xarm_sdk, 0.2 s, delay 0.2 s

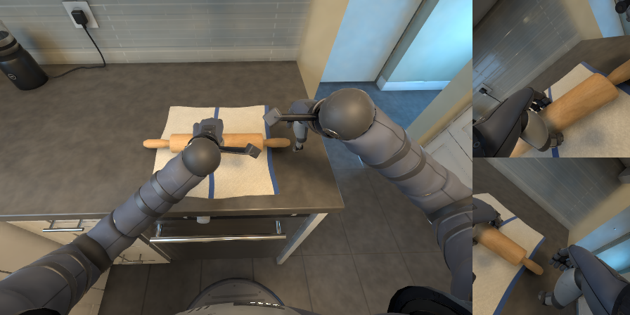R 474 -164 1028, 9 -1 -100, 100 -3 9, 57, tips 15 11 124, 21 83 125, 4 83 125, -12 84 122, -27 85 109. L 531 29 942, 31 -1 -95, -95 2 -31, 50, tips 15 -13 124, 21 -78 125, 4 -78 126, -13 -80 122, -28 -80 109. Base. Camera 123 -4 1437, 58 -3 -81, -5 -100 0
right.set_servo_cartesian([474.0, -164.3, 1028.2, 174.9, 0.3, 88.4])
right.set_gripper_position(504)
right.move_thumb(15.2, 10.9, 124.3)
right.move_index(21.0, 82.9, 125.2)
right.move_middle(4.1, 82.8, 125.4)
right.move_ring(-12.4, 83.5, 121.7)
right.move_little(-27.4, 85.4, 109.1)
left.set_servo_cartesian([530.9, 29.3, 941.5, -162.2, -0.3, -91.6])
left.set_gripper_position(442)
left.move_thumb(14.5, -13.1, 124.3)
left.move_index(20.8, -77.7, 125.3)
left.move_middle(3.9, -78.2, 125.6)
left.move_ring(-12.8, -80.0, 122.0)
left.move_little(-27.8, -80.2, 109.4)
base.move(0.0, 0.0, 0.0)

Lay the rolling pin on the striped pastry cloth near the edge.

right.set_servo_cartesian([473.6, -164.2, 1028.4, 174.9, 0.3, 88.4])
right.set_gripper_position(508)
right.move_thumb(15.3, 10.6, 124.3)
right.move_index(20.9, 83.3, 125.2)
right.move_middle(4.1, 82.7, 125.4)
right.move_ring(-12.5, 83.8, 121.7)
right.move_little(-27.9, 85.9, 108.8)
left.set_servo_cartesian([530.3, 29.3, 943.2, -162.2, -0.3, -91.6])
left.set_gripper_position(594)
left.move_thumb(14.5, -4.2, 124.3)
left.move_index(21.1, -88.4, 125.3)
left.move_middle(3.9, -88.2, 125.6)
left.move_ring(-12.6, -89.5, 122.0)
left.move_little(-27.7, -90.1, 109.4)
base.move(-0.1, 0.0, 0.0)
